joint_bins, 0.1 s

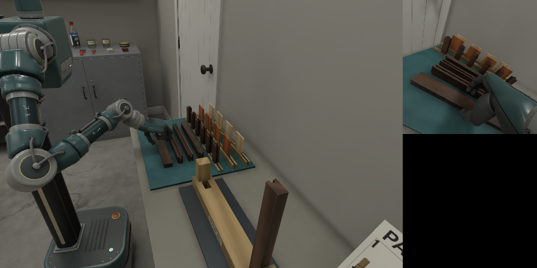R joints 6 46 -40 131 8 -61 55, 421 -85 47, 14 19 -97, 98 14 17, 42, tips 15 19 124, 24 76 125, 7 75 125, -10 40 66, -22 39 59. Torso joints 746. Base. Camera 425 -944 571, 17 85 -51, 98 -19 1

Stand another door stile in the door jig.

127 127 127 126 126 129 128 111 128 128 128 128 128 128 128 128 128 128 128 128 128 128 128 128 128 128 128
